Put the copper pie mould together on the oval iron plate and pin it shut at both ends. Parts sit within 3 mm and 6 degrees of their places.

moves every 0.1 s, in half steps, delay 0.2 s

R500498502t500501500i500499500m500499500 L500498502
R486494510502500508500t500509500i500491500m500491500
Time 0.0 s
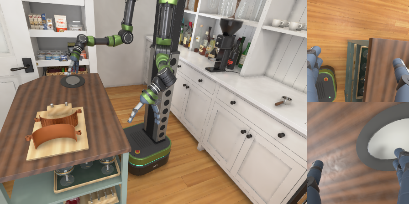C531 R368631555478595477493522597126t500425646i512574647m488574647e451576633 L501631430489594468411477461126t500575645i512426647m488426647e521576540

R460486522502498518500t500512500i500488500m500488500
R433476537505498530500t500511499i500489499m500489499
R413468548507496537500t500510499i500490499m500490499
R402462555510498541500t500511500i500489500m500489500
R399460559512496542500t500512500i500488500m500488500
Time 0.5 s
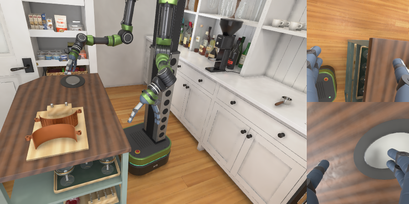C531 R359628559465591479489519598102t500440645i512559647m488559647e450576633 L501631430489594468411477461126t500575645i512426647m488426647e521576540

R399460559514496542500t500512500i500488500m500488500
R401462559514496542500t500512500i500488500m500488500
R409464551513496536500t500512500i500488500m500488500
R425470541511496530500t500512500i500488500m500488500
R451478526509496520500t500512500i500488500m500488500
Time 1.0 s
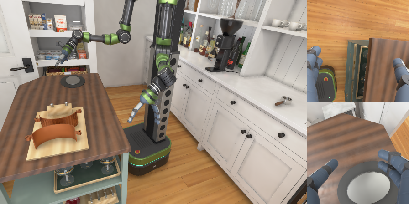C531 R336619571440578485482505598066t500458646i512541647m488541647e445575633 L501631430489594468411477461126t500575645i512426647m488426647e521576540

R475488514t500501500i500499500m500499500
Rt500510498i500492499m500492499
Rt500505500i500496500m500496500
Ri500495500m500495500
Rt500506499i500495499m500495499
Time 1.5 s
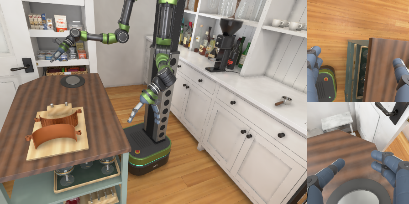C531 R329616574433573487480500598041t500471645i512529646m488529646e443575632 L501631430489594468411477461126t500575645i512426647m488426647e521576540

Rt500517495i500486497m500486497
Rt500504499i500497499m500497499
R503498503t500494502i500503501m500503501
hold
hold
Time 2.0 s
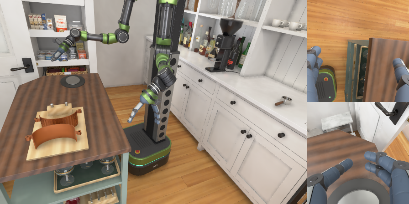C531 R329616574433573487480500598027t500478644i512522645m488522645e443575632 L501631430489594468411477461126t500575645i512426647m488426647e521576540

hold
hold
B500501501
B501506505
B503515514
B506527524
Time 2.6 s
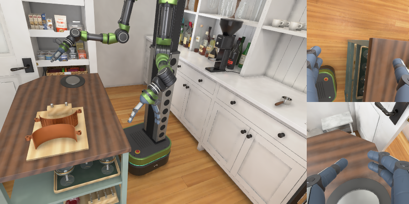C531 R330616573433573486480500598036t500473646i512526646m488526646e444575632 L502630430489594468411477461126t500575645i512426647m488426647e522576540

B508538534
B509547541
B510554548
B510559553
B511563557
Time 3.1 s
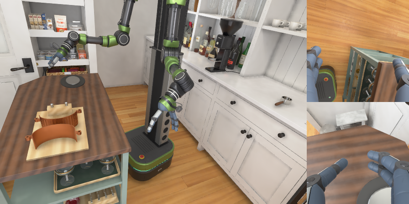C531 R343616532435573478468500595036t500473646i512526646m488526646e449575605 L532631411493594467416477450126t500575645i512426647m488426647e538576523

B511564558
B511564558
B510562556
B510559553
B509553548
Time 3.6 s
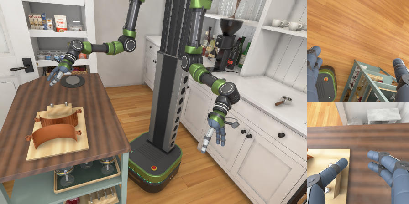C531 R377616471441573466449500586036t500473646i512526646m488526646e465575564 L586631391500594466428477434126t500575645i512426647m488426647e569576502

B508545541
B507536533
B506526523
B503515514
hold
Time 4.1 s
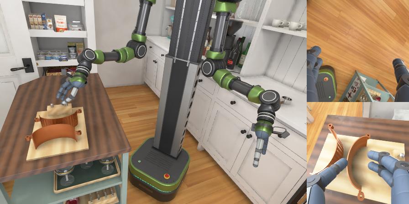C531 R407616434446573458438499579036t500473646i512526646m488526646e481575538 L625631384504594467438476425126t500575645i512426647m488426647e591576492

hold
hold
hold
hold
hold
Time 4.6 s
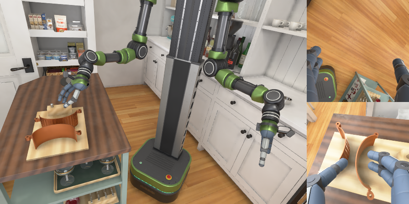C531 R407616433447573457437500578036t500473646i512526646m488526646e481575537 L626630384505594466439477425126t500575645i512426647m488426647e593576491

hold
hold
hold
hold
hold
